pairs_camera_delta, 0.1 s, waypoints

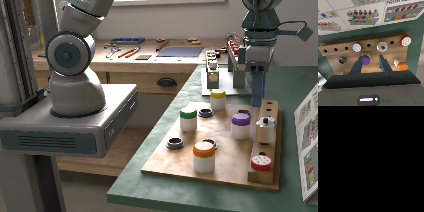R 224 -21 765, 6 93 37, -37 36 -86, 49. Base. Camera 397, -6 -93 -36

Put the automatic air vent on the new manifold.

position x=+5 y=+25 z=-39 rotation rx=-0.9 ry=-11.2 rz=-4.4 | base forward=+0 left=+0 turn_left=+0.0
